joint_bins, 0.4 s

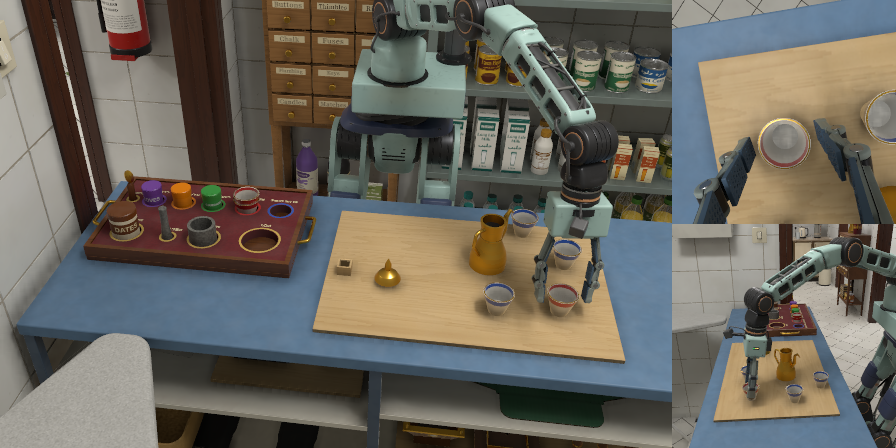R joints -29 66 2 47 -6 59 26, 657 345 62, 15 2 -99, 12 -99 0, 72. Torso joints 417. Base. Camera 1681 76 904, -81 -11 -58, -14 99 0

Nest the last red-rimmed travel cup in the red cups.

128 128 128 128 128 128 128 79 128 128 128 128
